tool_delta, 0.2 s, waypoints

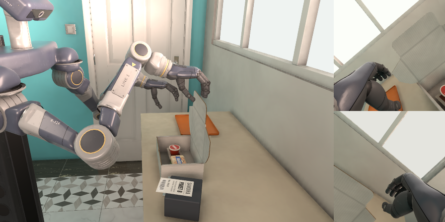R 106 247 798, 45 89 5, 89 -45 11, 22, tips 15 28 125, 21 65 125, 4 65 125, -12 66 122, -27 68 109. L 12 376 1101, 47 88 -1, -88 47 2, 69, tips 15 -5 125, 21 -88 126, 4 -89 125, -12 -89 122, -28 -91 109. Base. Camera 599, 1 36 93, 100 -2 0

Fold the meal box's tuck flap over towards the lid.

R529517507500500500499t500500500i500499500m500500500r500501500l500500500 L500500500500500500500t500500500i500500500m500500501r500500500l500500500 B500500500
